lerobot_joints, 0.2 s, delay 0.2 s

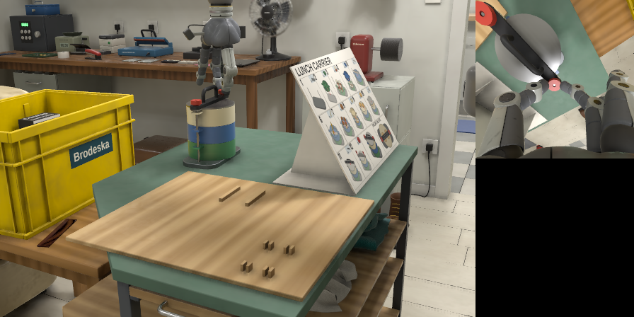R joints 15 63 8 46 -32 84 6, 793 -150 181, 1 0 -100, 78 -62 0, 20, tips 0 -23 175, 30 107 171, 0 20 178, -30 103 173. Torso joints 758. Base. Camera 59 1044 415, 48 -83 -30, -87 -50 -2
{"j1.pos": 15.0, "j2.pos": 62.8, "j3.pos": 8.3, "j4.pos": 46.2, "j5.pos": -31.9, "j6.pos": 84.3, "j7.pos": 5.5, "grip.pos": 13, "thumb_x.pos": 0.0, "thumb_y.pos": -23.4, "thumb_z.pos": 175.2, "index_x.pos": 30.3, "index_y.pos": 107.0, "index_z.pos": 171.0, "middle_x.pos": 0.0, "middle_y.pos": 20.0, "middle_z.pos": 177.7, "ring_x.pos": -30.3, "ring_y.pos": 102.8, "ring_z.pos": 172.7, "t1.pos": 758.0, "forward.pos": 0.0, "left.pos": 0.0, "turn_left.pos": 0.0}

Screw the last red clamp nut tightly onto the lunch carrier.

{"j1.pos": 17.3, "j2.pos": 63.4, "j3.pos": 14.5, "j4.pos": 45.5, "j5.pos": -38.1, "j6.pos": 85.7, "j7.pos": -37.8, "grip.pos": 19, "thumb_x.pos": 0.0, "thumb_y.pos": -27.7, "thumb_z.pos": 175.2, "index_x.pos": 30.3, "index_y.pos": 108.6, "index_z.pos": 170.2, "middle_x.pos": 0.0, "middle_y.pos": 24.8, "middle_z.pos": 178.0, "ring_x.pos": -30.3, "ring_y.pos": 108.4, "ring_z.pos": 169.5, "t1.pos": 758.0, "forward.pos": 0.0, "left.pos": 0.0, "turn_left.pos": 0.0}
